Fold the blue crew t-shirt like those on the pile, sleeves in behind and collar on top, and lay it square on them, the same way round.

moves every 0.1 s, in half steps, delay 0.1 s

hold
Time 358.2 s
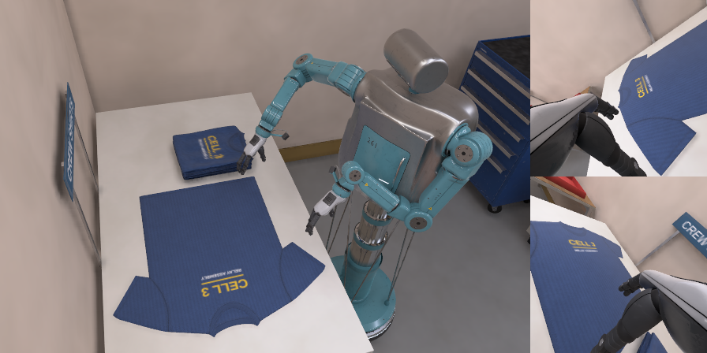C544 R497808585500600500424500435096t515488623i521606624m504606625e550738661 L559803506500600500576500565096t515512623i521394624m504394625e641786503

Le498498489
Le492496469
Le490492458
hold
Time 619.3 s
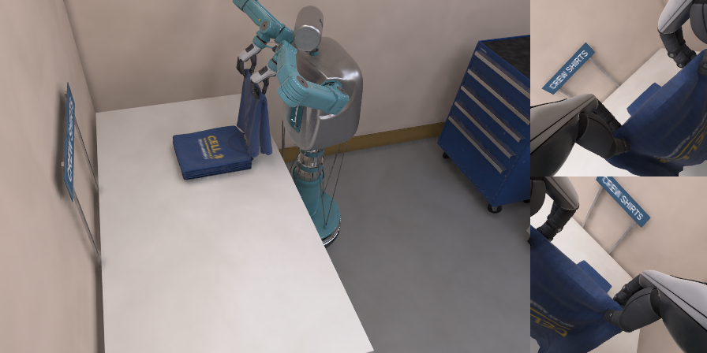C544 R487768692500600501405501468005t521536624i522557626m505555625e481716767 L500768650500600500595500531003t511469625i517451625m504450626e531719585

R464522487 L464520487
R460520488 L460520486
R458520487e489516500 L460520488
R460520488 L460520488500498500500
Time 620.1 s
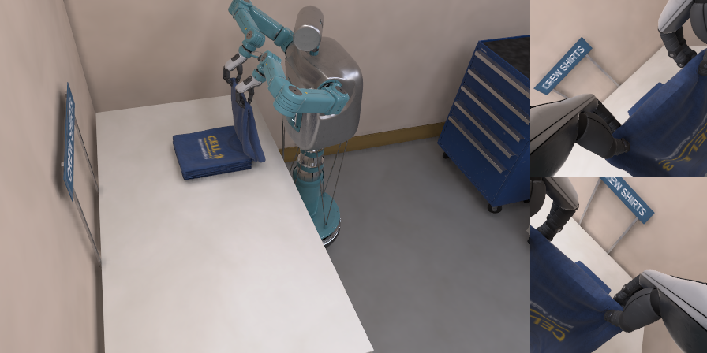C544 R470777686500600501405501468005t521536624i522557626m505555625e476724765 L484777645501600500595499532003t511469625i517451625m504450626e528727582

R464526489 L462524488
R464526489 L464526489
R464526487 L464526487
R462526487 L462526487
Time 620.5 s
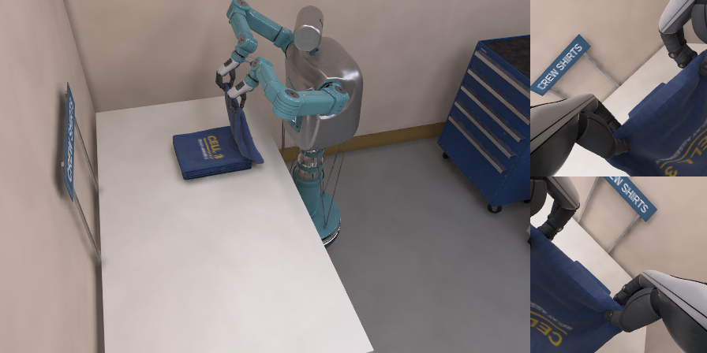C544 R462782684500600501405501468005t521536624i522557626m505555625e473728764 L476782643501600500595499532003t511469625i517451625m504450626e526731582

R462524488 L462526487
R462526488e493512489 L464526487
R464526489 L464524489
R464526487 L462526488
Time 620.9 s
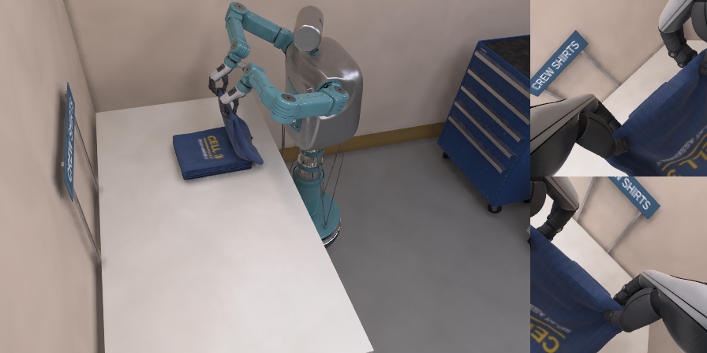C544 R454788681500600501405501468005t521536624i522557626m505555625e472731762 L468788640501600500595499532003t511469625i517451625m504450626e524736582

R464526487 L462528487
R464528487 L464528487
R464530489501500498500 L466528488501500498500e492512506
R465530490 L467530490
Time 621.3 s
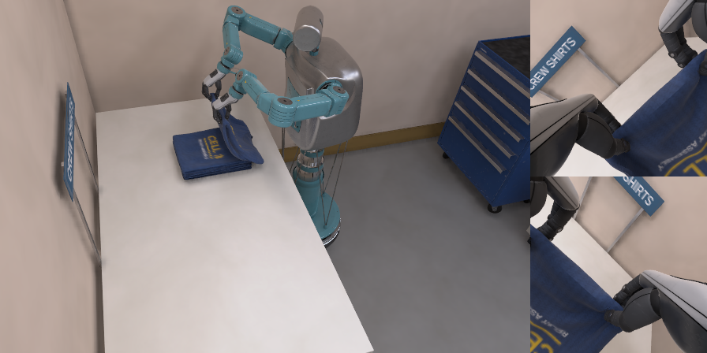C544 R447793679501600501405501468005t521536624i522557626m505555625e470735759 L461794637501600500595499532003t511469625i517451625m504450626e522740583

R465530490501500498500 L467530490501500498500
R468532489499500497500 L468532489501500498500
R470532489499500496500 L468532489501500498500
R470530489 L470530489503500499500
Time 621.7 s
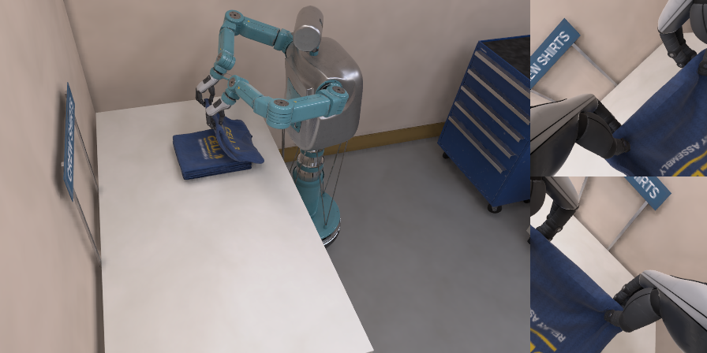C544 R440800676503600501405503468005t521536624i522557626m505555625e468740756 L454800635503600501595497532003t511469625i517451625m504450626e520744584

R471526492501500498500 L472528490501500498500
R475524493e497508486 L476524491501500498500
R481520493501500498500 L481520493501500498500
R485516495 L487516495
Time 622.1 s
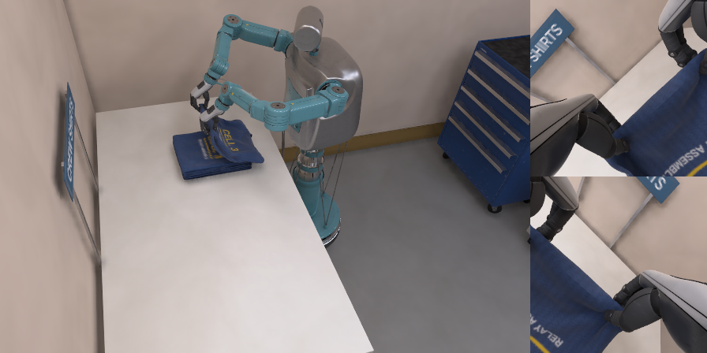C544 R434806675505600502405505468005t521536624i522557626m505555625e467742753 L448806633505600501595495532003t511469625i517451625m504450626e518747586

L492510497
hold
R500500500
hold
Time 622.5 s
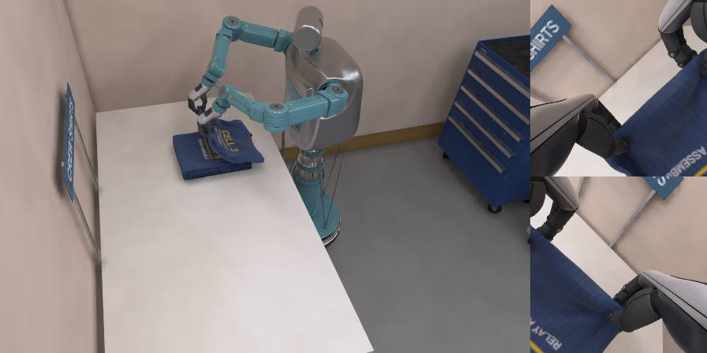C544 R433807674505600502405506468005t521536624i522557626m505555625e467743752 L447807633505600502595494532003t511469625i517451625m504450626e518748586

hold
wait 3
R494504498 L494504498
R488510498 L488508498
R482514496 L484514497501500498500
